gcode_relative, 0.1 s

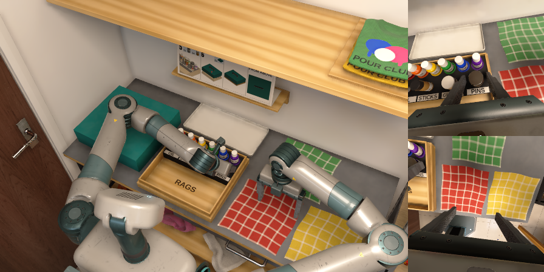R 477 -216 194, 0 0 -100, -3 -100 0, 118. L 610 59 72, 57 0 -82, 0 -100 0, 61. Base. Camera -209 -431 1404, 52 37 -77, 51 -86 -7

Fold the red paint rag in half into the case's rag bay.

T1 G91 G1 X1.1 Y-1.4 Z-2.4 A0.0 B0.0 C-2.3 S109.0
T2 G91 G1 X-4.0 Y-0.7 Z12.6 A0.1 B0.0 C-0.5 S61.4
